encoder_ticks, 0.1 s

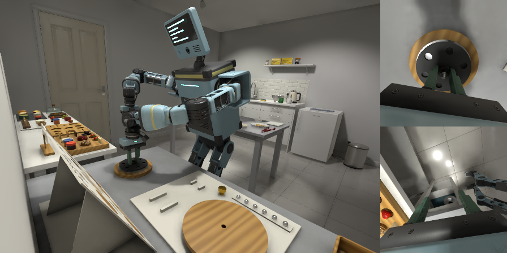R joints 129 56 -124 120 -89 69 150, 412 -282 937, 0 0 -100, -100 -1 0, 70. L joints 95 19 -93 75 78 -79 -26, 541 88 846, 0 0 -100, 100 9 0, 27. Torso joints 462. Base. Camera 845 875 1237, -62 -75 -25, -78 62 5
3519,2690,633,3412,1033,2838,3750,70,3129,2259,991,2906,2941,1145,1749,27,462,0,0,2048

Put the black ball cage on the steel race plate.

3519,2690,634,3413,1033,2838,3751,70,3123,2258,989,2902,2937,1150,1747,17,462,0,0,2048
